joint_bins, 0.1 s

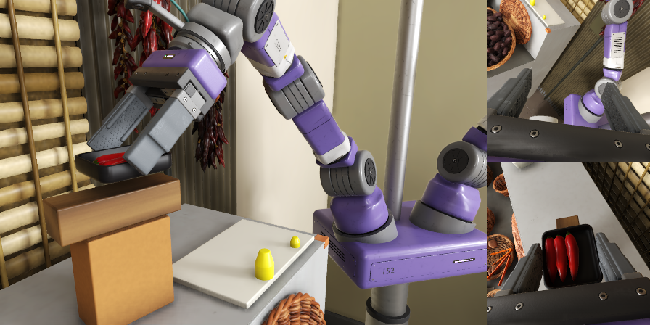R joints 47 26 34 41 122 -65 30, 474 -669 180, 38 -63 -68, -85 -52 0, 70. L joints 14 17 28 77 38 94 114, 389 39 227, -25 -87 -42, -93 11 34, 94. Torso joints 400. Camera 871 -633 266, -94 22 -25, 22 97 0

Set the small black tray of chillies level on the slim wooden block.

128 129 128 127 128 128 127 183 128 128 128 128 128 128 128 255 128
